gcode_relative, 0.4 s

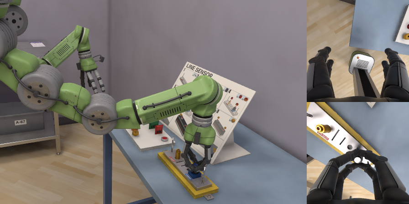R 642 -315 65, 0 0 -100, 78 -63 0, 0, tips 19 -4 146, 18 6 146, -18 6 146, -18 -5 145. L 406 337 107, 19 -10 -98, 28 -95 15, 126, tips 18 74 147, 18 -74 147, -18 -74 147, -18 74 147. Base. Camera 231 -1022 598, 31 87 -38, 95 -31 6

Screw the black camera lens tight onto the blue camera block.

T1 G91 G1 X0.0 Y0.0 Z0.0 A0.0 B0.0 C0.0 S10.6
T1 M100 (thumb) 0.0 -27.2 8.8
T1 M100 (index) 0.0 33.2 13.1
T1 M100 (middle) 0.0 32.6 13.2
T1 M100 (ring) 0.0 -32.1 12.8
